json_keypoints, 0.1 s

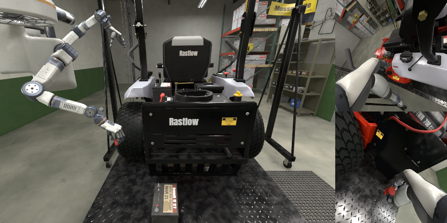R 161 -440 1019, 1 1 -100, 79 -61 0, 18, tips 14 32 124, 22 63 126, 4 66 125, -12 58 122, -28 61 109. L 460 -8 1572, 0 0 -100, -100 0 0, 96, tips 15 12 123, 21 -106 124, 4 -106 125, -13 -107 122, -28 -104 102. Camera -168 -1222 1476, 65 68 -33, 72 -69 -1
{"right": {"points": [159.7, -441.9, 1138.6, 146.3, -428.9, 1018.6, 176.3, -451.8, 1018.7], "thumb": [14.4, 31.6, 123.7], "index": [21.6, 63.0, 125.6], "middle": [3.9, 65.9, 125.5], "ring": [-12.4, 58.1, 121.9], "little": [-27.8, 60.8, 109.0]}, "left": {"points": [459.6, -7.5, 1692.1, 401.6, -7.8, 1572.0, 517.6, -7.6, 1572.1], "thumb": [15.0, 12.0, 123.1], "index": [21.1, -105.6, 124.2], "middle": [4.0, -106.2, 125.3], "ring": [-12.6, -106.9, 121.5], "little": [-28.2, -104.4, 102.2]}}

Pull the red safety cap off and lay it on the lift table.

{"right": {"points": [156.8, -434.4, 1087.6, 149.5, -425.8, 967.6, 167.4, -439.9, 967.7], "thumb": [17.4, 50.7, 116.7], "index": [20.6, 50.0, 120.6], "middle": [3.9, 57.9, 122.5], "little": [-27.8, 60.0, 109.0]}, "left": {"points": [459.6, -7.6, 1691.8, 401.6, -7.8, 1571.8, 517.6, -7.6, 1571.8]}}
